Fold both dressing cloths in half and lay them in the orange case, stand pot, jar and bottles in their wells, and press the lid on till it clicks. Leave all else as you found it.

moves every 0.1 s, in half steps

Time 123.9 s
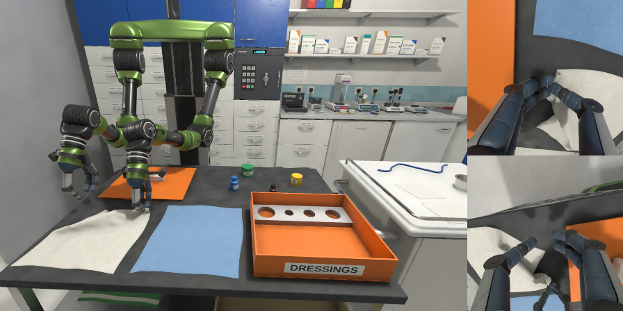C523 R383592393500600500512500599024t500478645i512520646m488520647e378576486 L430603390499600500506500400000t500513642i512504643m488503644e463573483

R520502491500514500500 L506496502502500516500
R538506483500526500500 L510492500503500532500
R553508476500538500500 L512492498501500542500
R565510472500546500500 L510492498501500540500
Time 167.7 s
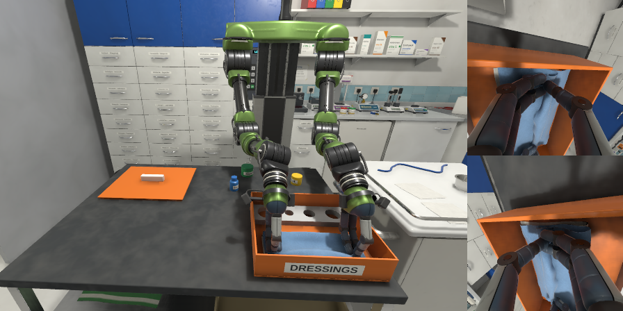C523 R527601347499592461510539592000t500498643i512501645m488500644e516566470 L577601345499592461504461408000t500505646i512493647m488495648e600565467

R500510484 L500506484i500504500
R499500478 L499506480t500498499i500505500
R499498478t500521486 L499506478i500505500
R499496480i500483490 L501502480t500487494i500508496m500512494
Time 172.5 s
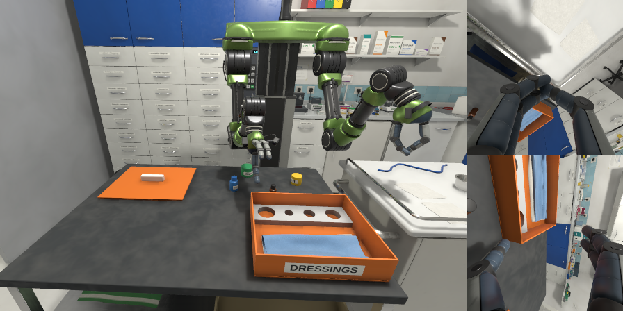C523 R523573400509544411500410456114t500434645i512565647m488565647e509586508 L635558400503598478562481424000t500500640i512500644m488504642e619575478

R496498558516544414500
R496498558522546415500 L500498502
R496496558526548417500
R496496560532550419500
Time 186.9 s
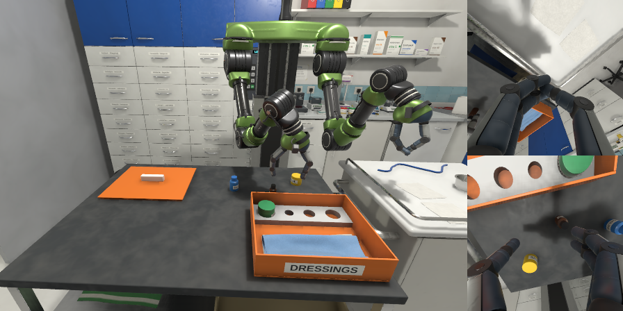C523 R550582412493600499402494518081t500450646i512549647m488548647e518575482 L635558400503598478562481423000t500500640i512500644m488504642e619575478

R564500638502520488500
R560504630502518490500
R547510603502514492500
R532516573502510494500
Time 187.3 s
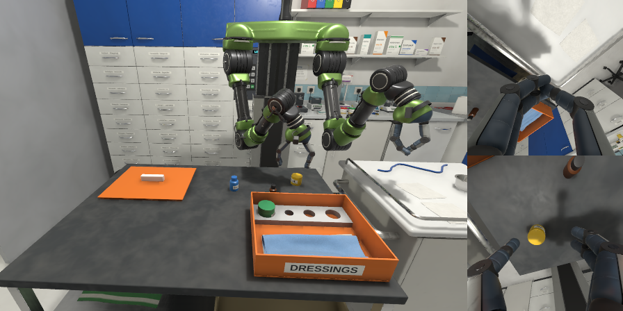C523 R560583433499600499404499528082t500450646i512549647m488548647e519582498 L635558400503598478562481423000t500500640i512500644m488504642e619575478

R517516542
R507516520
hold
hold
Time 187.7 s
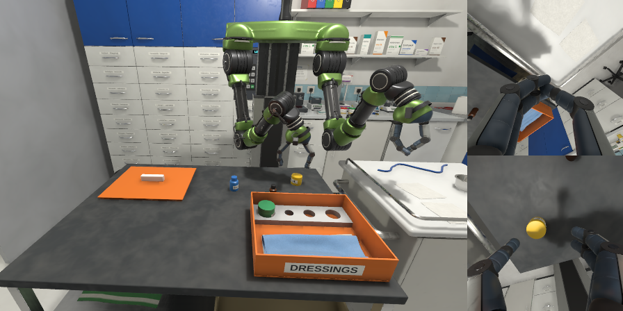C523 R561586436500600500404500529082t500450646i512549647m488548647e518584503 L635558400503598478562481423000t500500640i512500644m488504642e619575478

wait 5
L498498504
hold
hold
hold
R500506500
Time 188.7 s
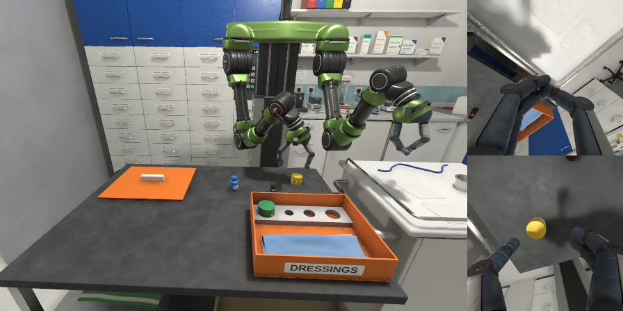C523 R561586436500600500404500529082t500450646i512549647m488548647e518584503 L635558400503598478562481424000t500500640i512500644m488504642e619575478

R502516500
R502532500
R504544500
R502550500
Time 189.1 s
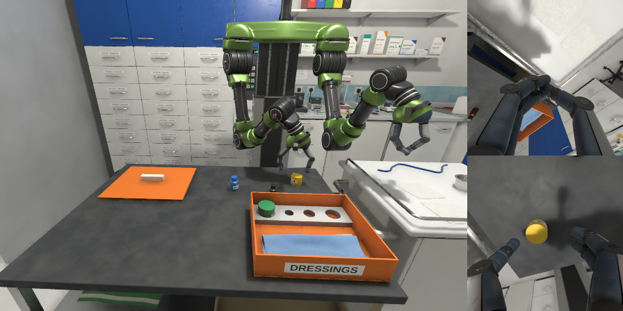C523 R562592436500600500404500529082t500450646i512549647m488548647e517585506 L635558400503598478562481423000t500500640i512500644m488504642e619575478

R502550500
R500540500
R500528502
hold
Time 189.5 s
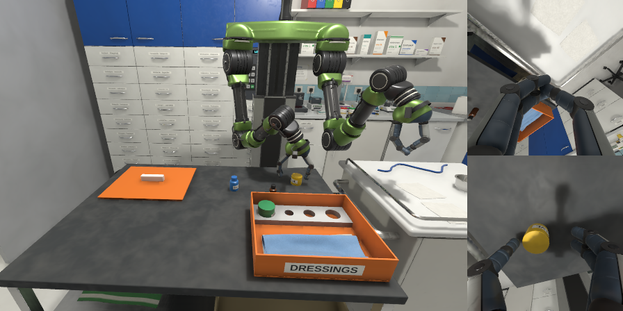C523 R562598436500600500404500529082t500450646i512549647m488548647e515586509 L635558400503598478562481423000t500500640i512500644m488504642e619575478

hold
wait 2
Rt500506500i500490500m500490500
Ri500494501m500493501
Ri500491500m500490500
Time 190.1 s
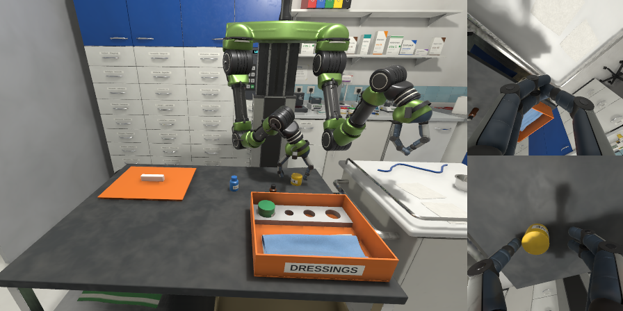C523 R562599436500600500404500529072t500454646i512543647m488542647e515586509 L635558400503598478562481424000t500500640i512500644m488504642e619575478

Ri500492500m500491500
Ri500492500m500491500
Ri500493500m500492500
Ri500493500m500493500
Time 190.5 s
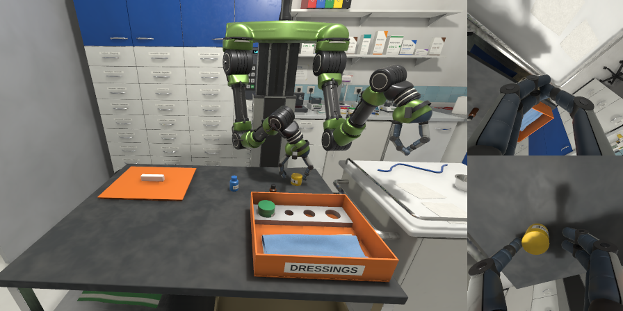C523 R562599436500600500404500529061t500456646i512535647m488533647e515586509 L635558400503598478562481424000t500500640i512500644m488504642e619575478

Ri500493500m500493500
Ri500493500m500493500
Ri500493500m500493499
Ri500493500m500493499
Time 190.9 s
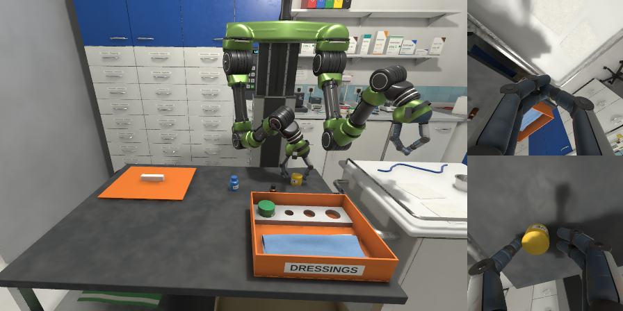C523 R562599436500600500404500529053t500456646i512526647m488525647e515586509 L635558400503598478562481424000t500500640i512500644m488504642e619575478

Ri500493499m500493499
Ri500493499m500493499
Ri500493499m500493499
Ri500494499m500494499
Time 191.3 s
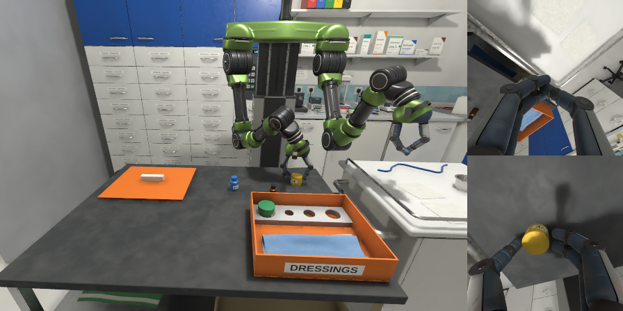C523 R562599436500600500404500529045t500456646i512518646m488516646e515586509 L635558400503598478562481424000t500500640i512500644m488504642e619575478

Ri500494499m500494499
Ri500494499m500494499
Ri500494499m500494499
R498492502i500494499m500494499
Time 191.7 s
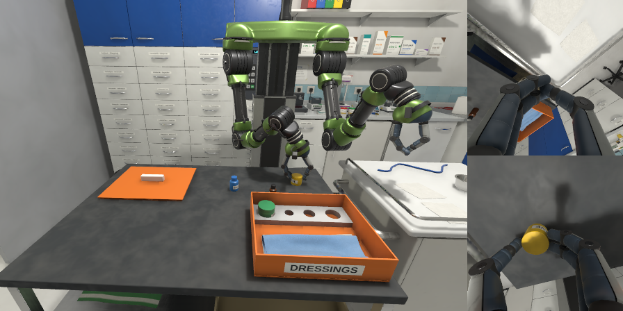C523 R562599436500600500404500529038t500456646i512511645m488510645e515586509 L635558400503598478562481424000t500500640i512500644m488504642e619575478

R498480502i500494499m500493498
R500460500498500498500t500502500i500493498m500493498
R500442500t500503500i500493498m500492497
R500428500498498498500t500506500i500492497m500492496
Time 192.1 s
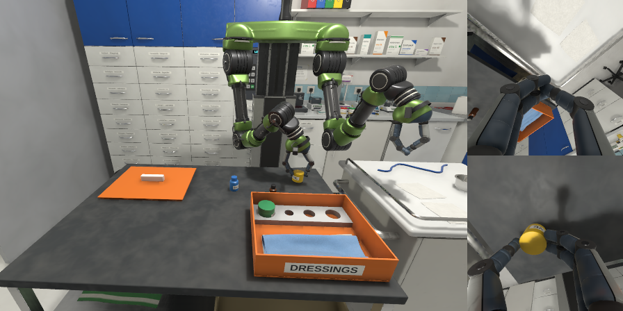C523 R562593436500600499404501529035t500454646i512506644m488506644e516585507 L635558400503598478562481424000t500500640i512500644m488504642e619575478

R500422496496496498500t500508500i500492497m500491496
R503426480496490498500t500511500i500491496m500491496
R509434456496480498500
R514450424494466496500
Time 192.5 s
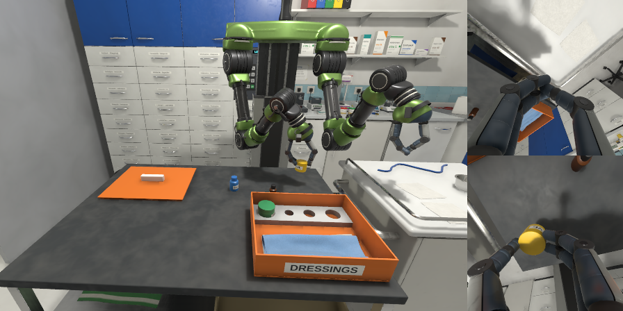C523 R563581432502600497403502524034t500453646i512504644m488504644e519582498 L635557400503598478562481424000t500500640i512500644m488504642e619575478

R519468393494450496500
R522484371492440498500
R526492359492436498500
R528496355492434498500
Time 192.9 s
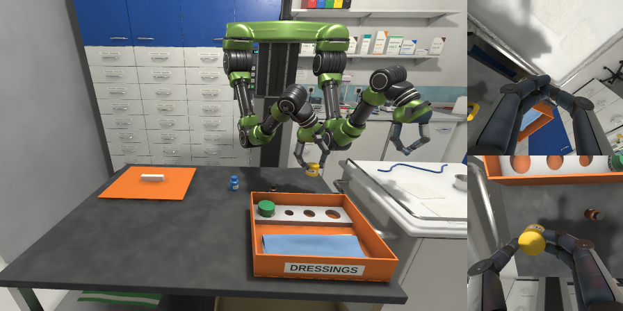C523 R567577412504600495400503492034t500453646i512504644m488504644e524572480 L635558400503598478562481424000t500500640i512500644m488504642e619575478

R528496355492434498500
R526500363494436500500 L498498502
R523504377496444502500
R519512401498454502500
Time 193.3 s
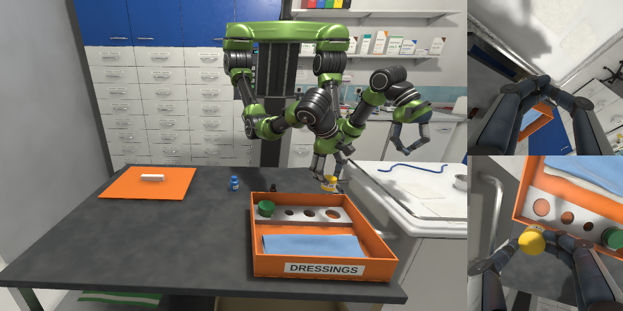C523 R572578388506600494410503456034t500453646i512504644m488504644e528553460 L635558400503598478562481424000t500500640i512500644m488504642e619575478

R514522430500466502500
R509532456502478502500 L498498504
R503542478506488502500
R500544492508494504500
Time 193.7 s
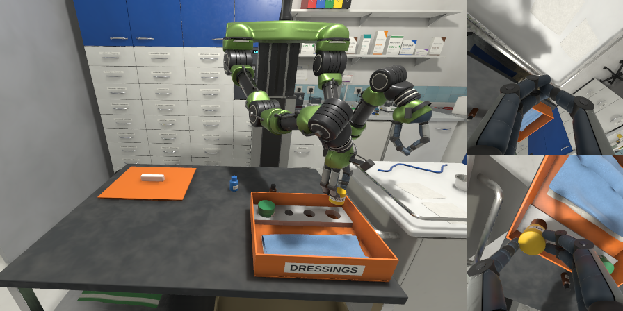C523 R575583377505600497419502442034t500453646i512504644m488504644e531539451 L635558400503598478562481424000t500500640i512500644m488504642e619575478

R498540498508498504500
R498528502506500504500
R498514502504500502500
hold
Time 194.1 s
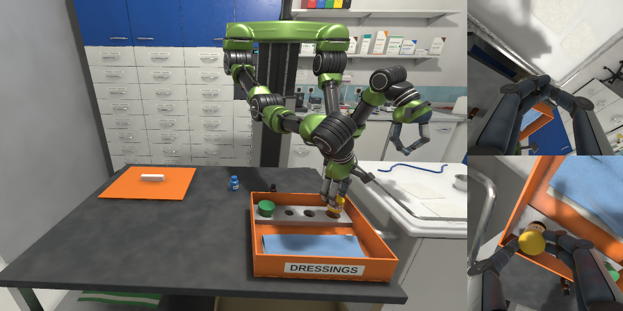C523 R574589377503600502419503441034t500453646i512504644m488504644e532533449 L635558400503598478562481424000t500500640i512500644m488504642e619575478

hold
R498498504500500500500
hold
hold
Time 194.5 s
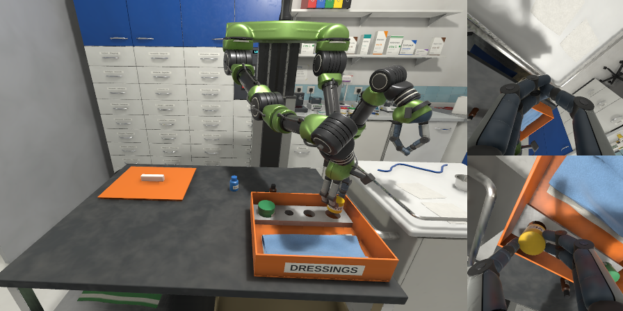C523 R574589377503600502419503441034t500453646i512504644m488504644e532532448 L635558400503598478562481424000t500500640i512500644m488504642e619575478

hold
hold
hold
R498496506
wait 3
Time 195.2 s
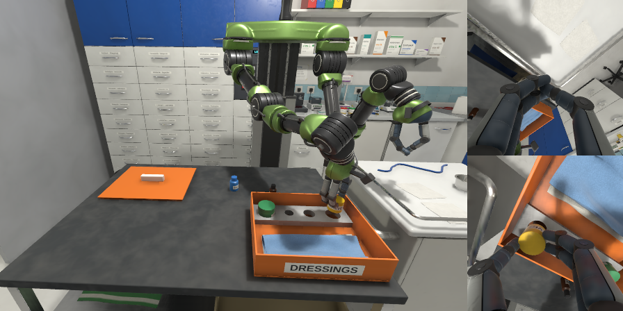C523 R575589377503600502419503441034t500453646i512504644m488504644e532533448 L635558400503598478562481424000t500500640i512500644m488504642e619575478

R496500504
R496504504
R496510506500500498500
R498516506
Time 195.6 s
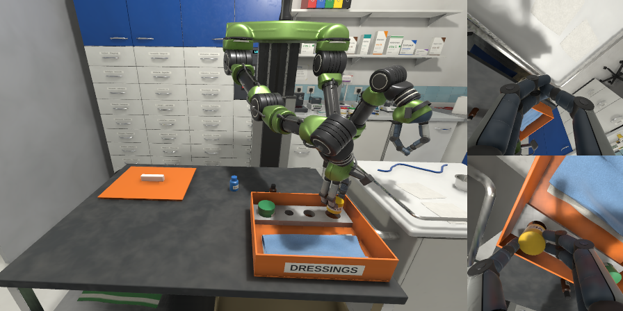C523 R574590377503600502419504441034t500453646i512504644m488504644e532533448 L635558400503598478562481423000t500500640i512500644m488504642e619575478

R498520506
R498520504
R498520504
R498518504
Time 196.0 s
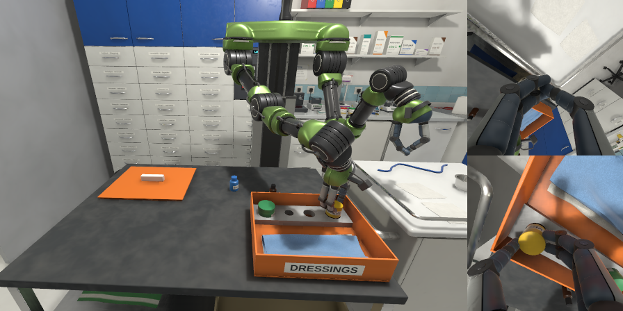C523 R574594377504600502419504441034t500453646i512504644m488504644e532533448 L635558400503598478562481424000t500500640i512500644m488504642e619575478

R498520504
R498518504
R498516504
R498510504
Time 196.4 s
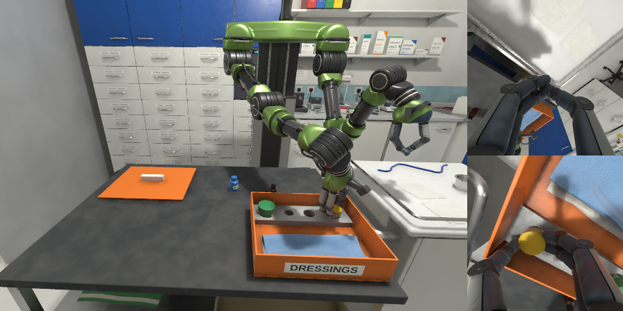C523 R575598377504600502419504441034t500453646i512504644m488504644e532532448 L635558400503598478562481424000t500500640i512500644m488504642e619575478

R496506506
hold
hold
hold
R498498504t500506499i500505500m500505500
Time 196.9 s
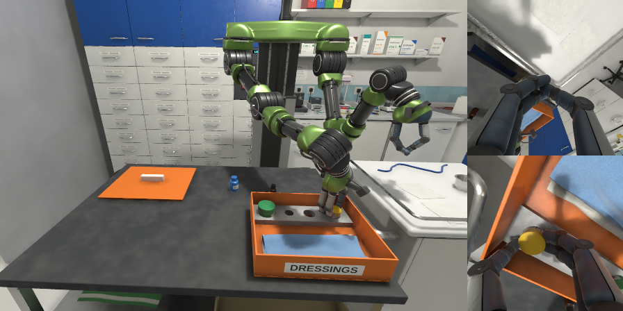C523 R574598377504600502419504441034t500453646i512504644m488504644e532532448 L635558400503598478562481424000t500500640i512500644m488504642e619575478

Rt500509499i500504499m500504499
Rt500511499i500504500m500504500
Rt500511499i500505500m500505500
Rt500511500i500506501m500506501
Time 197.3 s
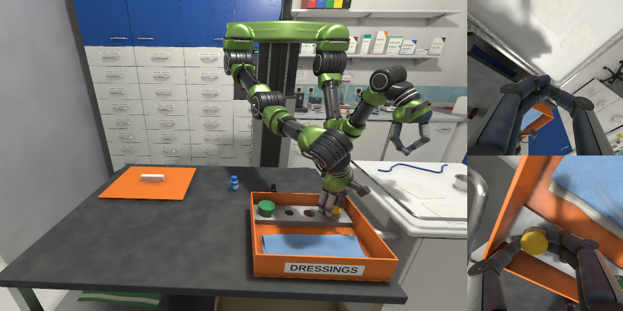C523 R575598377504600502419504441036t500457645i512510644m488510644e532532448 L635558400503598478562481424000t500500640i512500644m488504642e619575478

Ri500507502m500507502
Rt500507501i500508502m500508502
Rt500505501i500508501m500508501
Rt500503501i500505501m500505501
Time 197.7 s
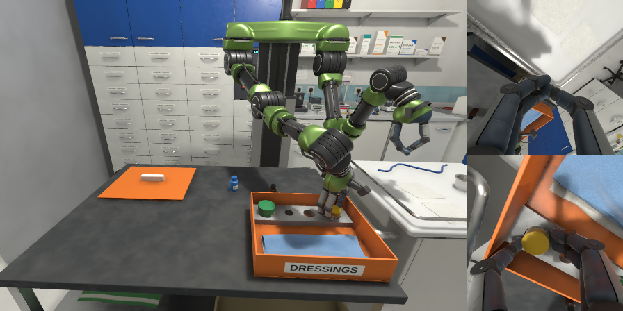C523 R575598378504600502419504441044t500458646i512519646m488519646e532532448 L635558400503598478562481424000t500500640i512500644m488504642e619575478

Rt500502500
Rt500501499
hold
Rt500503499
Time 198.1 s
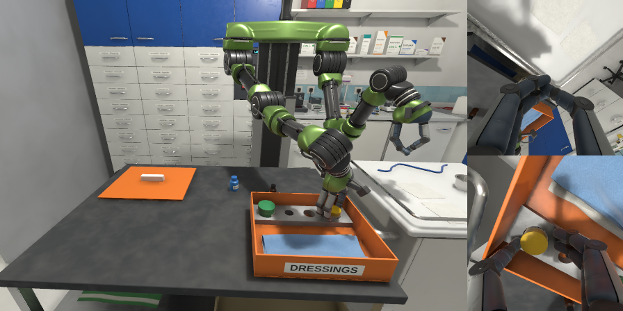C523 R575598377504600502419504441049t500455646i512521646m488521646e532532448 L635558400503598478562481423000t500500640i512500644m488504642e619575478

Rt500504499
R496496504t500505499
R496490504t500506500
R496478504
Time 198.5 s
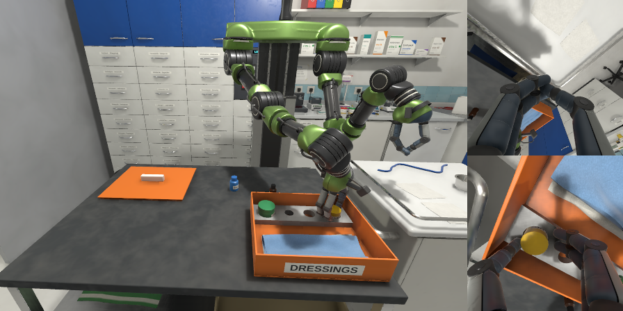C523 R575598377504600502419504441048t500456645i512521646m488521646e532532448 L635558400503598478562481424000t500500640i512500644m488504642e619575478

R496462504t500506501
R496446504t500504502
R496432504t500500502
R496432504t500497501
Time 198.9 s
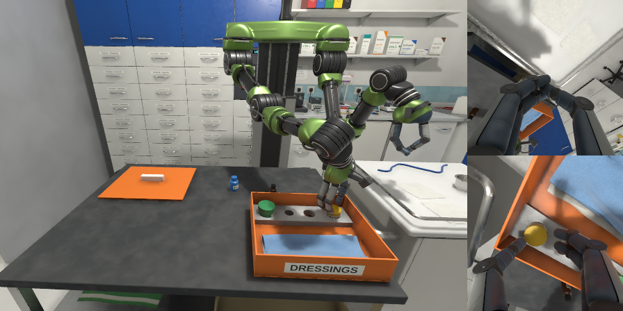C523 R574590377504600502419504441044t500460647i512521646m488521646e532534449 L635558400503598478562481423000t500500640i512500644m488504642e619575478

R498444504t500496499
R498462504
hold
hold
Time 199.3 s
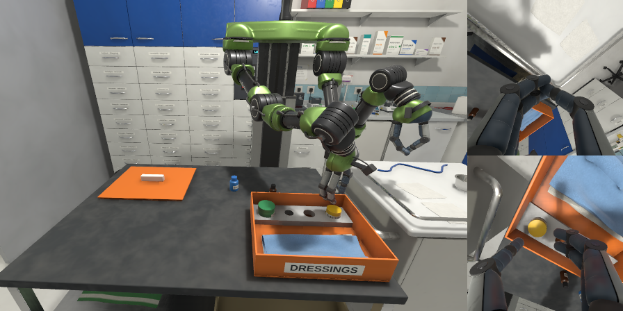C523 R574583377504600502419504441048t500457646i512521646m488521646e532534449 L635558400503598478562481423000t500500640i512500644m488504642e619575478

hold
hold
R484498514500510500500t500508500i500504500m500504500
R467498529500524500500t500512500
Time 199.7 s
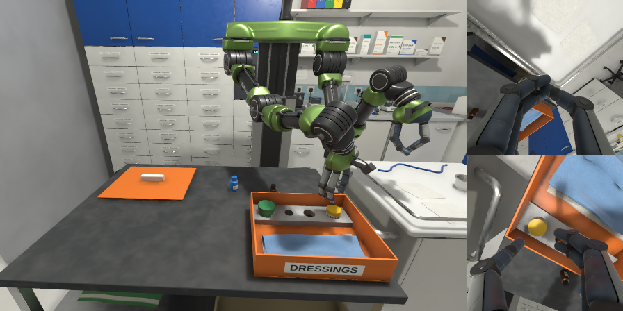C523 R573582378504600502418504444046t500460646i512523647m488523646e532535449 L635558400503598478562481423000t500500640i512500644m488504642e619575478

R443500552500542502500t500512500
R424498568500556504500t500504500i500501500
R406498585500570504500t500502499i500497499m500498499
R393498599500584504500t500504500i500501500m500501500
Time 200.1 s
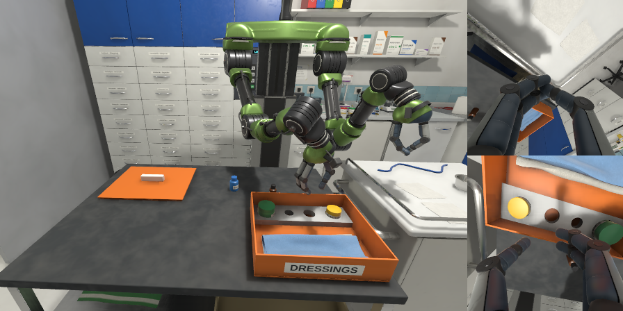C523 R560582389502600501403502475039t500468645i512524646m488524646e524555461 L635558400503598478562481423000t500500640i512500644m488504642e619575478

R385500605500590504500t500504499i500498500m500499500
R383500607500592504500t500508498i500495499m500495499
R397504593500580504500t500503500i500501500m500501500
R420510572500562502500m500502501
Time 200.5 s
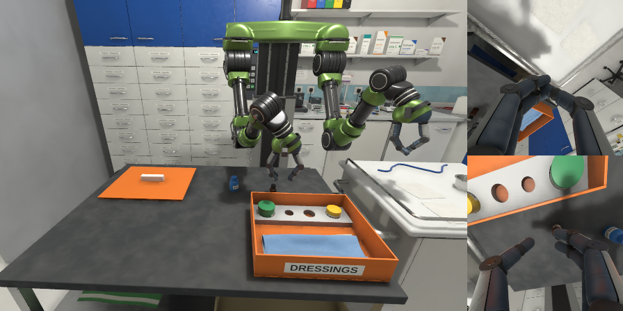C523 R541583406501600500403501525031t500474645i512523646m488523646e514574480 L635558400503598478562481423000t500500640i512500644m488504642e619575478

R449516545500540502500t500499501
R475518525
R490514508502508502500
hold
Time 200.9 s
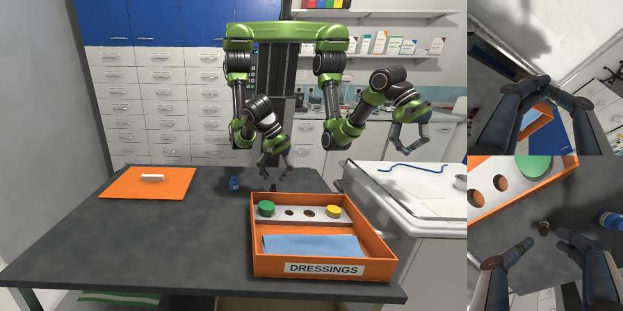C523 R537586410500600500407500537034t500474645i512525646m488525647e511578488 L635558400503598478562481424000t500500640i512500644m488504642e619575478

hold
hold
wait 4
R500500500
hold
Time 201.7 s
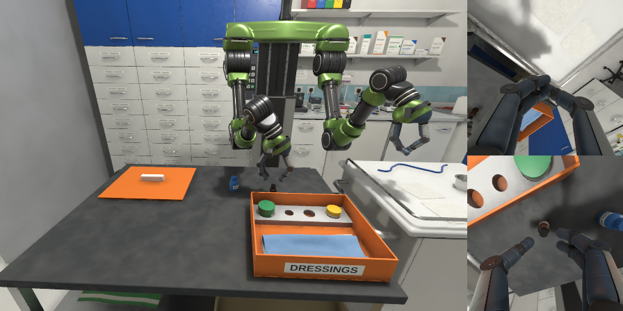C523 R537586410500600500407500537034t500474645i512525646m488525647e511578487 L635558400503598478562481423000t500500640i512500644m488504642e619575478

hold
R500498502
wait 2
R502506502498500500500
R502514502
R502530502
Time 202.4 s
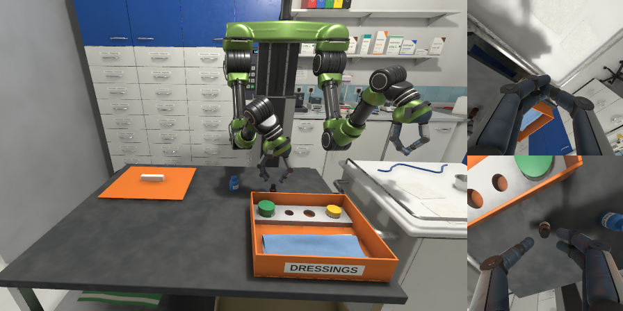C523 R537588410500600500407500537034t500474645i512525646m488525647e511579488 L635558400503598478562481424000t500500640i512500644m488504642e619575478

R502540502
R502548502
R502548502
R500540502
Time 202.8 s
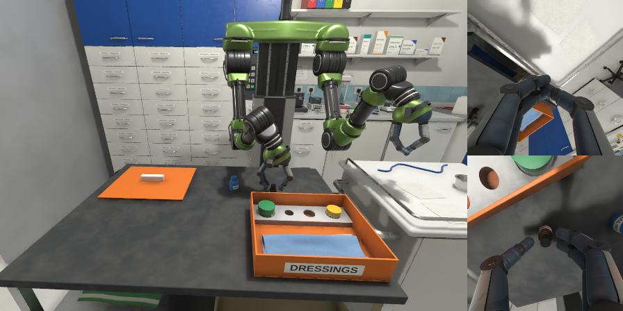C523 R538596410500600500407500537034t500474645i512525646m488525647e511580492 L635558400503598478562481424000t500500640i512500644m488504642e619575478

R500526502
R500514502
hold
hold
